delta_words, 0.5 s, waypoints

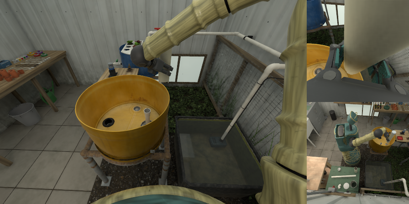R 66 331 666, 52 58 63, 77 0 -64, 64. Base. Head -9 41. Camera 1495, 0 66 75, 100 0 0

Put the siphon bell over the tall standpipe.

R right 2 up 1 near 1 tipaway 0 close 10 B500500515 E500500
